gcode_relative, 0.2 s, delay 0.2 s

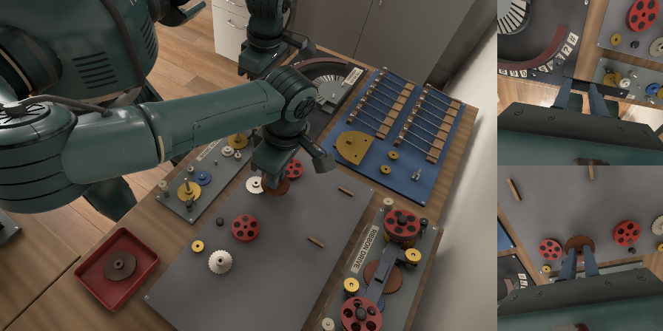R 474 12 58, 1 0 -100, 0 -100 0, 15. L 336 168 88, -1 0 -100, 0 -100 0, 31. Base. Camera 604 -290 550, -31 49 -81, 82 57 2

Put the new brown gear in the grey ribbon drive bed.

T1 G91 G1 X-42.2 Y-3.0 Z1.1 A0.3 B0.3 C0.0 S0.0
T2 G91 G1 X0.0 Y0.0 Z0.0 A0.0 B0.0 C0.0 S0.5
